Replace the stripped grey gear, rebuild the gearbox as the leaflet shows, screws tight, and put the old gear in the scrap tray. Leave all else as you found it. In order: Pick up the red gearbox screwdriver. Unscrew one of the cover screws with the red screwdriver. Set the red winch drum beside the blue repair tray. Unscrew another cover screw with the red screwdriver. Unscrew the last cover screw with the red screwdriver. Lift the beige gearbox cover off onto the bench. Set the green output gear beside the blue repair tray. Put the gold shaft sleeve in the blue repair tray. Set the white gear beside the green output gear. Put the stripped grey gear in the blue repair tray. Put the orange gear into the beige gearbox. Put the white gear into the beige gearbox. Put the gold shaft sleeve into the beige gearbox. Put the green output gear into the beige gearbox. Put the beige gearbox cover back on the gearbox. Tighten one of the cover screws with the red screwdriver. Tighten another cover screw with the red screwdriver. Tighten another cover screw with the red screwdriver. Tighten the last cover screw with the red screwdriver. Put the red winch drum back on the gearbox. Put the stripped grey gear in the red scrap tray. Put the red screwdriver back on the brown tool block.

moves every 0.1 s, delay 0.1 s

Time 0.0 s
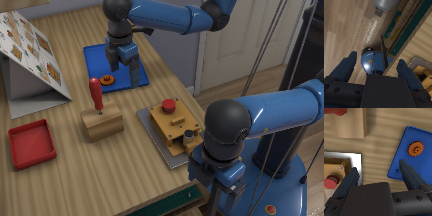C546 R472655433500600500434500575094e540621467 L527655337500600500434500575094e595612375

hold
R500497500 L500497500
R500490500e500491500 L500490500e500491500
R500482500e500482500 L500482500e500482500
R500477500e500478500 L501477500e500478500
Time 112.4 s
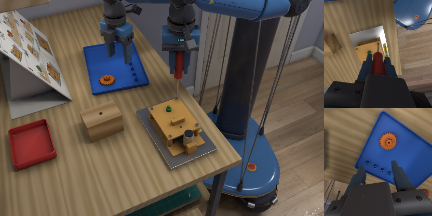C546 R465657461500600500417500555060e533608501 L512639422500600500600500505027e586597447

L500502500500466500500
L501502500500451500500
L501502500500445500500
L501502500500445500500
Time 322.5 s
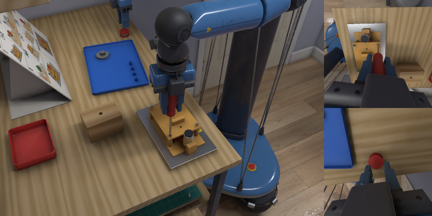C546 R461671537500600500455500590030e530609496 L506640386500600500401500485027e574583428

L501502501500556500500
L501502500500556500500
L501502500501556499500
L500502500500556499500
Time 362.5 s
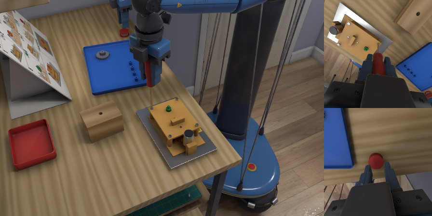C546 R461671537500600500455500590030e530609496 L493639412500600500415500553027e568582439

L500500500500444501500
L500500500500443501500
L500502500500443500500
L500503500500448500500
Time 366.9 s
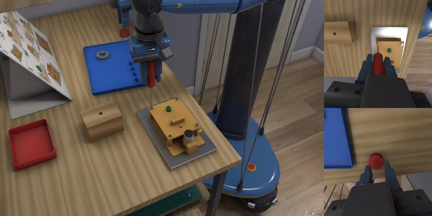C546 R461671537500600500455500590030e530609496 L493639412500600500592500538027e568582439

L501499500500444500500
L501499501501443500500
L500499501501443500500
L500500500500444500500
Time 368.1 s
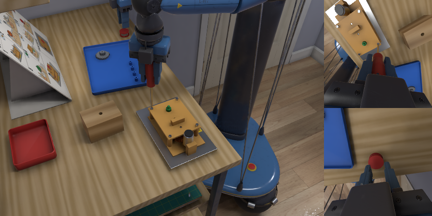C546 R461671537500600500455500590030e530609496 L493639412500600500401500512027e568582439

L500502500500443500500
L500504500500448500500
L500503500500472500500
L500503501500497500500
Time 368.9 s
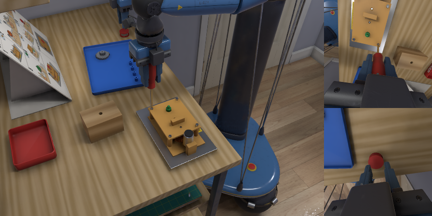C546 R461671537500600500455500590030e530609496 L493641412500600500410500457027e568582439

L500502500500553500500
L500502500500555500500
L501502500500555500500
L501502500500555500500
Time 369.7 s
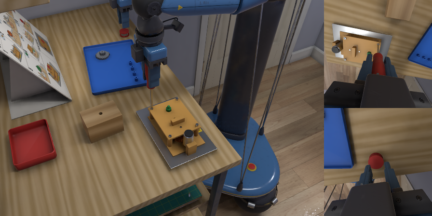C546 R461671537500600500455500590030e530609496 L493641412500600500464500593027e568582439

L500502500500555500500
L500502500500555500500
L500502500500555500500
L500502500500552500500
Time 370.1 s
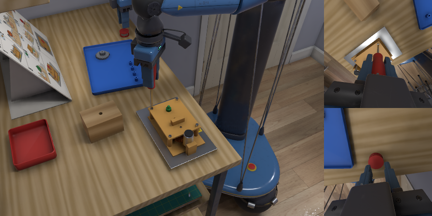C546 R461671537500600500455500590030e530609496 L493641412500600500545500589027e568582439

L500502500500532500500
L500502500500512500500
hold
hold
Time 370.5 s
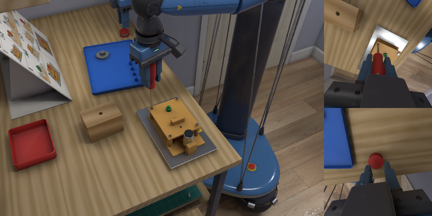C546 R461671537500600500455500590030e530609496 L493641412500600500575500566027e568582439

L501502500500520500500
L500502500500539500500
L500502500500546500500
L500502500500547500500
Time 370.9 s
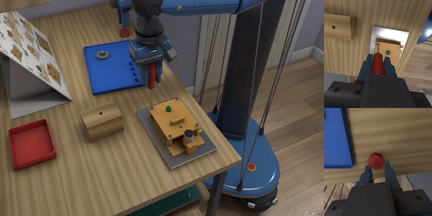C546 R461671537500600500455500590030e530609496 L493641412500600500594500534027e568582439

L500502500500547500500
L500502500500547500500
L500502500500548500500
L500502500500545500500
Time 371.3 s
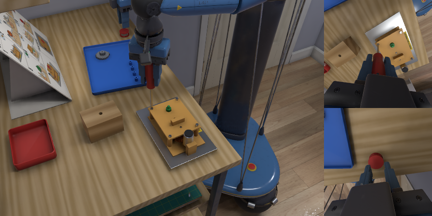C546 R461671537500600500455500590030e530609496 L493641412500600500594500467027e568582439

L501502500500529500500
hold
L501502500500505500500
hold
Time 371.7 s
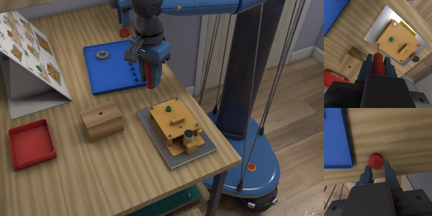C546 R461671537500600500455500590030e530609496 L493641412500600500579500439027e568582439

L500502500500502500500
L500501500500496500500
L500499500500489500500
L500493500500491500500
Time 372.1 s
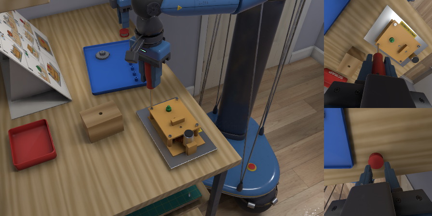C546 R461671537500600500455500590030e530609496 L493641412500600500582500443027e568582439

L500489500500493500500
L501492501500477500500
L503497501500457500500
L504499502500448500500
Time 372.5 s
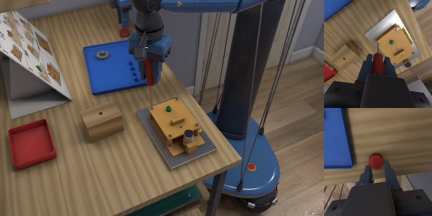C546 R461671537500600500455500590030e530609496 L493638412500600500596500471027e568582439

L506499503500447500500
L507499504500447500500
L508500504500446499500
L509500504500446500500
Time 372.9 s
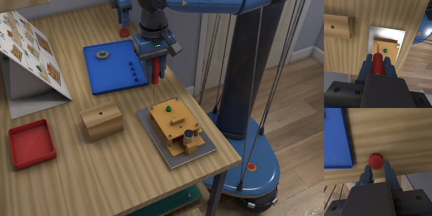C546 R461671537500600500455500590030e530609496 L496637414500600500586500550027e570585440

L511500505500447500500
L511500506500447500500
L511500506500447500500
L512499506501447500500
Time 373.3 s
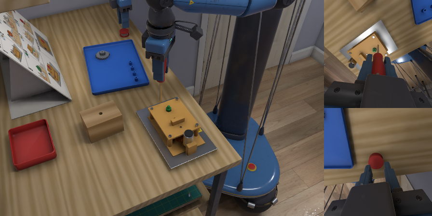C546 R461671537500600500455500590030e530609496 L500638416500600500522501598027e575589442

L512500506501447500500
L511500506500446499500
L511500506500447499500
L511499506500447500500
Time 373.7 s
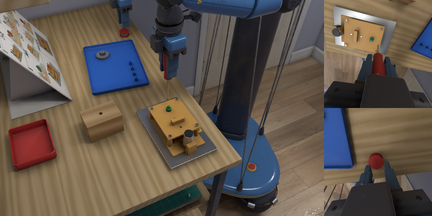C546 R461671537500600500455500590030e530609496 L505637419500600500443500582027e579592444

L510500505500447500500
L509500505500446500500
L508500504500446500500
L507499503500447500500
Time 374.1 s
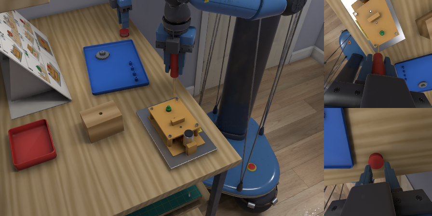C546 R461671537500600500455500590030e530609496 L510637421500600500401500513027e583595446

L506500503500447500500
L504500502500447500500
L502499501500447500500
L501501501500447500500
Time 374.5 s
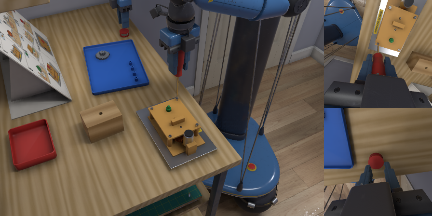C546 R461671537500600500455500590030e530609496 L512637422500600500423500436027e585597447

L500503500500447500500
L500504500500447500500
L500504500500452500500
L500504500500479500500
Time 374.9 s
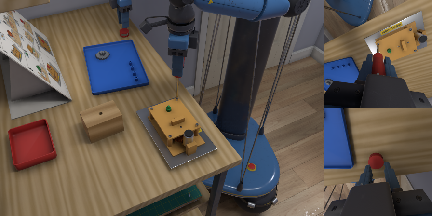C546 R461671537500600500455500590030e530609496 L512639422500600500493500400027e586597447

L500503500499510500500
L500503501500535500500
L500503500500551500500
L500503500500557500500
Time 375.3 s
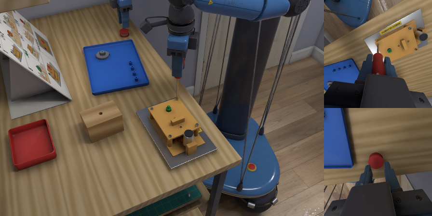C546 R461671537500600500455500590030e530609496 L512639422500600500469500405027e586597447

L500502500500557500500
L501502500501557500500
L501502500501558500500
L501502500500558500500
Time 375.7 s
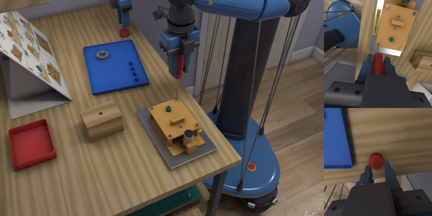C546 R461671537500600500455500590030e530609496 L512640422500600500407500463027e586597447

L500502501500557500500
L500502500500557500500
L500502500500557500500
L500502500500557500500
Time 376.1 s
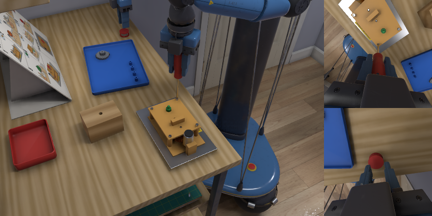C546 R461671537500600500455500590030e530609496 L512640422500600500412500547027e586597447

L500502500500558500500
L500502500500558500500
L501502500500558500500
L500502500500558500500
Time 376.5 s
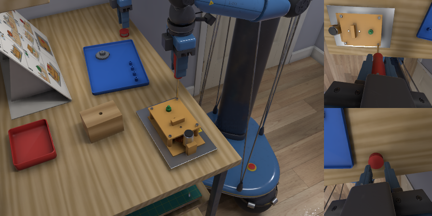C546 R461671537500600500455500590030e530609496 L512640422500600500480500598027e586597447

L500502500500557500500
L500502500500557500500
L500502500500558500500
L500502500500558500500
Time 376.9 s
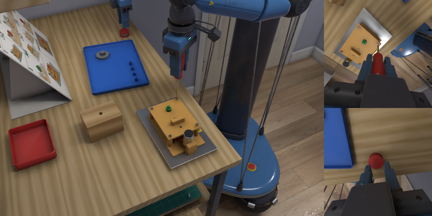C546 R461671537500600500455500590030e530609496 L512640422500600500562500579027e586597447

L500502500500558500500
L500502500500557500500
L500502500500557500500
L500502500500558500500
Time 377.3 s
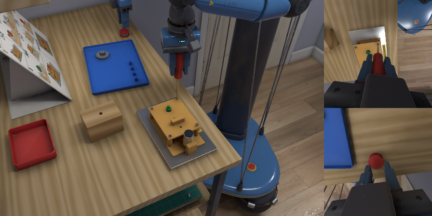C546 R461671537500600500455500590030e530609496 L512640422500600500600500503027e586597447

L500502500500557500500
L500502500500557500500
L500502500500554500500
L500502500500533500500
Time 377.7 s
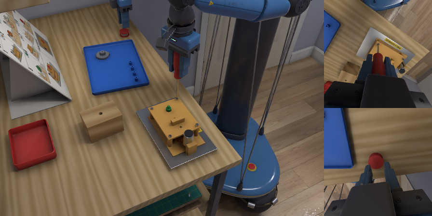C546 R461671537500600500455500590030e530609496 L512640422500600500566500425027e586597447

L500502500500511500500
hold
hold
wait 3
L500498500500498500500
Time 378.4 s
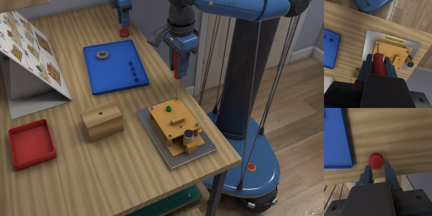C546 R461671537500600500455500590030e530609496 L512640422500600500551500414027e586597447

L500495500500491500500
L500495500500472500500
L501497500500453500500
L501499500500446500500
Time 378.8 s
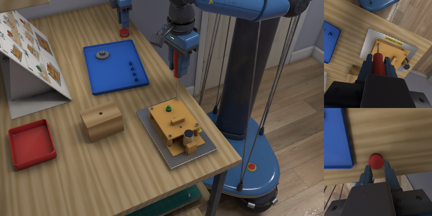C546 R461671537500600500455500590030e530609496 L512639422500600500568500427027e586597447

L501499500500444500500
L500499500500443500500
L500500500500444500500
L500500500500444500500
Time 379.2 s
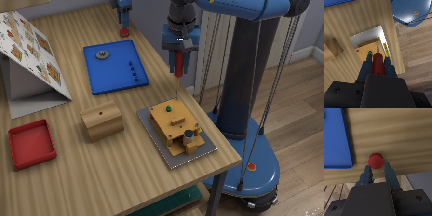C546 R461671537500600500455500590030e530609496 L512638422500600500600500504027e586597447

L501500500500443500500
L501500501500443500500
L500499501500444500500
L500499500500444500500
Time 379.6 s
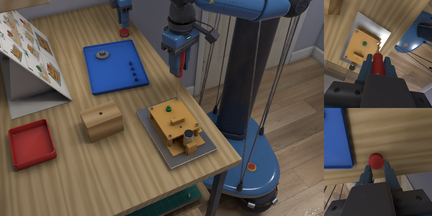C546 R461671537500600500455500590030e530609496 L512638422500600500561500579027e586597447

L500500500500444500500
L500500500500443500500
L500499500500443500500
L500499500500443500500
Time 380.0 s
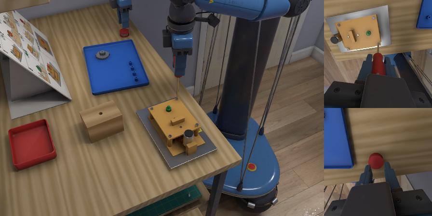C546 R461671537500600500455500590030e530609496 L512638422500600500478500598027e586597447

L500500501500444500500
L500500501500444501500
L500500500500443501500
L500500500500443500500
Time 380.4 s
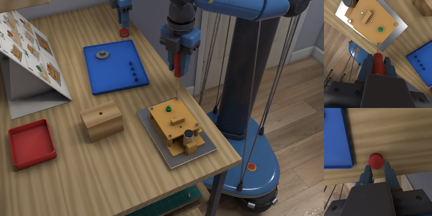C546 R461671537500600500455500590030e530609496 L512638422500600500411500546027e586597447

L500500500500443500500
L500502500500443500500
L500503500500448500500
L500503500500472500500
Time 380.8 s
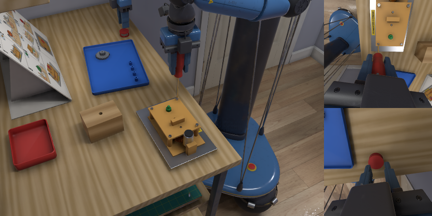C546 R461671537500600500455500590030e530609496 L512639422500600500408500461027e586597447

L500503500500497501500
L501503500500511500500
L500503500500519500500
L500502500500534500500
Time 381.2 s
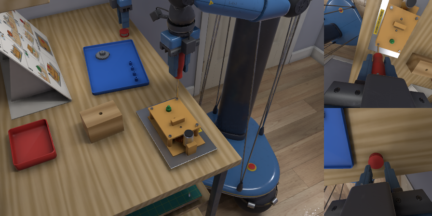C546 R461671537500600500455500590030e530609496 L512640422500600500416500446027e586597447

L500502500500549500500
L500502500500554500500
L500502500500555500500
L501502500500556500500
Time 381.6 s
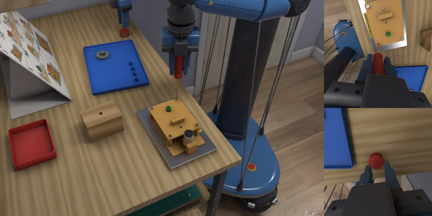C546 R461671537500600500455500590030e530609496 L512640422500600500400500507027e586597447

L501502500500556500500
L500502500500556500500
L500502500500556499500
L500502500500556500500
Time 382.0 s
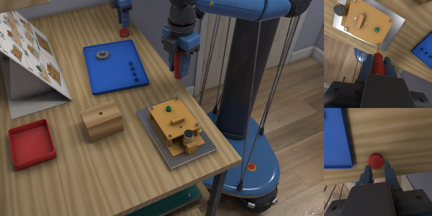C546 R461671537500600500455500590030e530609496 L512640422500600500440500580027e586597447

L501502500500555500500
L500502500500556500500
L500502500500556500500
L500502500500556500500
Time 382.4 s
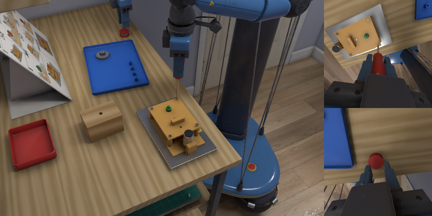C546 R461671537500600500455500590030e530609496 L512640422500600500520500598027e586597447

L500502500500556500500
L500502500500556500500
L500502500500555500500
L500502500500555500500
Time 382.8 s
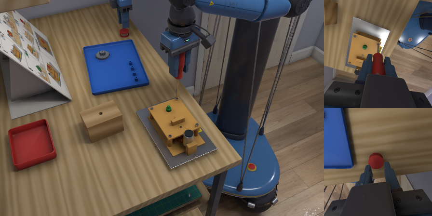C546 R461671537500600500455500590030e530609496 L512640422500600500587500549027e586597447

L500502500500556500500
L500502500500556500500
L500502500500556500500
L500502500500556500500
